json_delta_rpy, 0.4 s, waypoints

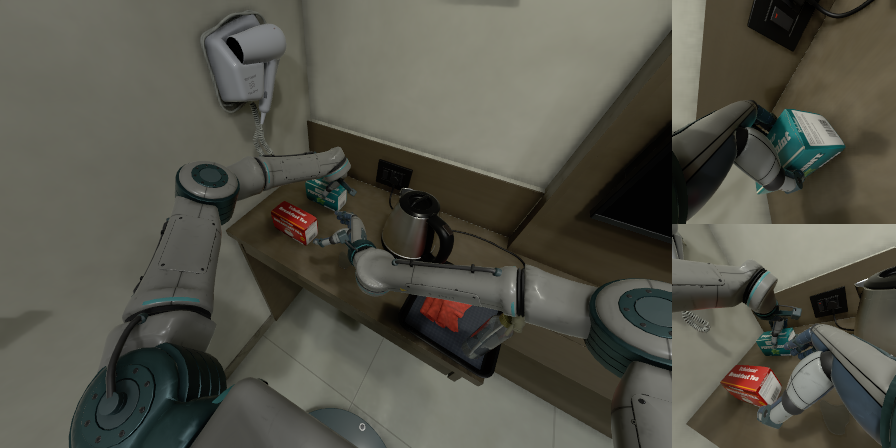R 502 263 129, 6 88 -47, 100 -4 5, 92, tips 15 -6 122, 21 100 120, 3 101 123, -12 102 120, -28 99 100. L 711 379 58, -4 42 -90, -100 1 5, 63, tips 14 -9 123, 21 -87 123, 4 -87 123, -12 -86 119, -28 -86 105. Camera 119 37 626, 59 32 -74, 47 -88 0

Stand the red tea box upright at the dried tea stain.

{"right": {"position": {"x": -2.0, "y": -5.5, "z": 1.4}, "rotation": {"roll": -0.1, "pitch": 0.1, "yaw": 0.3}, "thumb": {"thumb_x": 0.1, "thumb_y": 0.1, "thumb_z": 0.0}, "index": {"index_x": -0.1, "index_y": 0.2, "index_z": 0.0}, "middle": {"middle_x": 0.1, "middle_y": 0.2, "middle_z": 0.0}, "ring": {"ring_x": 0.1, "ring_y": -0.3, "ring_z": 0.0}, "little": {"little_x": 0.1, "little_y": 0.2, "little_z": -0.1}}, "left": {"position": {"x": -0.3, "y": 0.3, "z": -1.0}, "rotation": {"roll": 0.0, "pitch": -0.2, "yaw": -0.1}, "grip": 0.80, "thumb": {"thumb_x": 0.1, "thumb_y": 7.9, "thumb_z": -0.5}, "index": {"index_x": 0.0, "index_y": -7.3, "index_z": -1.7}, "middle": {"middle_x": 0.0, "middle_y": -7.1, "middle_z": 0.0}, "ring": {"ring_x": 0.0, "ring_y": -7.3, "ring_z": 0.0}, "little": {"little_x": 0.0, "little_y": -6.6, "little_z": -2.6}}}
